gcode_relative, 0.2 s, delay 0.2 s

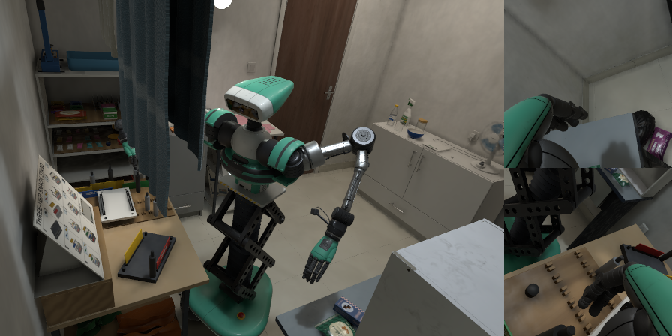R 265 -525 163, 1 1 -100, -8 100 1, 35, tips 15 22 124, 24 72 126, 6 72 125, -10 40 66, -21 39 60. L 171 482 151, -5 0 -100, -100 -1 5, 96, tips 15 12 123, 21 -106 124, 4 -106 125, -13 -107 122, -28 -104 102. Base. Camera 1067 786 1014, -71 -52 -47, -64 76 13

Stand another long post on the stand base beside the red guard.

T1 G91 G1 X0.2 Y-0.4 Z-1.3
